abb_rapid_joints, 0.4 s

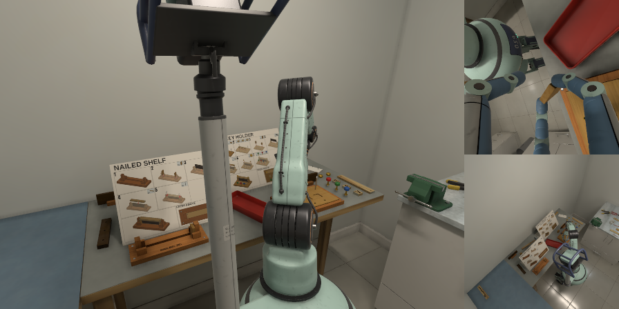R joints 47 23 101 12 86 4, 248 -234 139, -30 49 -82, 43 -69 -58, 41, tips 0 -34 146, 21 12 147, -23 14 148. Torso joints 255. Base. Camera -466 381 634, 84 -41 -35, -44 -90 0
MoveAbsJ [47.2,22.7,101.1,12.2,85.5,4.4], vmax, fine, tool0;
g_MoveTo 40.7;
Set_thumb [0.0,-33.8,146.4];
Set_index [20.8,12.2,146.9];
Set_middle [-23.2,14.1,147.7];
Set_torso [254.6];
Set_base [0.0,0.0,0.0];

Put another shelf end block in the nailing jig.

MoveAbsJ [47.2,22.7,101.2,12.2,85.5,4.4], vmax, fine, tool0;
g_MoveTo 25.4;
Set_thumb [0.0,-34.0,146.6];
Set_index [14.5,11.2,145.1];
Set_middle [-17.6,13.3,146.1];
Set_base [5.2,66.4,0.0];
